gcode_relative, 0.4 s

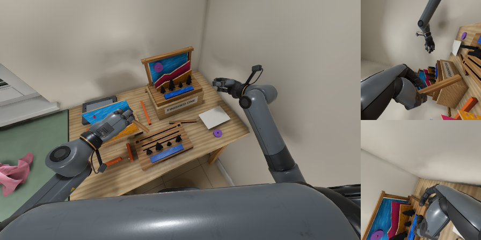R 583 -191 219, 42 90 -15, 71 -42 -56, 11, tips 18 27 107, 26 66 109, 6 44 75, -13 40 67. L 422 184 206, 81 -7 -58, -28 82 -49, 8, tips 17 -36 123, 25 -60 124, 6 -61 124, -14 -43 56. Base. Head -4 57. Camera 119 -5 639, 54 -4 -84, -8 -100 0

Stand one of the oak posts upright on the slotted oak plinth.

T1 G91 G1 X0.0 Y0.0 Z0.0 A0.0 B0.0 C0.0 S11.6
T2 G91 G1 X-12.5 Y40.4 Z-43.5 A6.9 B0.8 C4.3 S0.0
